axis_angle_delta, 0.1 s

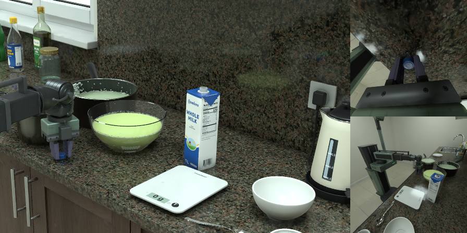R 620 100 20, 0 0 -100, 96 -26 0, 26. Camera -286 -1144 689, 70 63 -34, 67 -74 3

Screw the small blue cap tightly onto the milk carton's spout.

position: 0.0 0.0 2.1; gripper: 0.0
